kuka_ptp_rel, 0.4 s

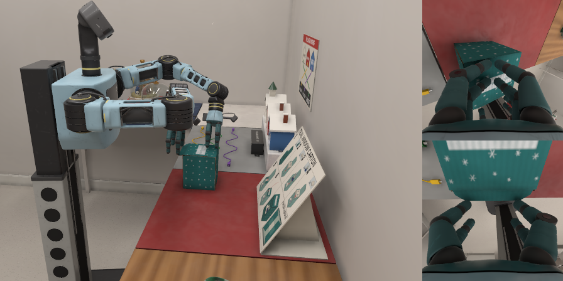R joints 91 8 -91 103 -85 88 15, 334 63 951, -7 1 -100, -18 -98 0, 69, tips 19 -43 131, 19 42 131, -19 42 131, -19 -42 131. L joints 103 37 -110 92 127 -61 122, 479 59 960, -13 -49 -86, -13 -86 50, 3, tips 19 11 131, 19 -9 131, -19 -10 131, -19 10 131. Torso joints 683. Base. Camera 359 -1272 1466, 8 94 -34, 100 -8 2

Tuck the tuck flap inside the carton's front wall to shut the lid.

R: PTP_REL {A1 0.25, A2 -0.46, A3 -1.47, A4 0.61, A5 -2.47, A6 -0.56, A7 1.10}
R: GRIP(68.5)
L: PTP_REL {A1 -1.67, A2 -3.72, A3 1.08, A4 -7.22, A5 4.22, A6 -6.79, A7 -1.11}
L: GRIP(9.8)
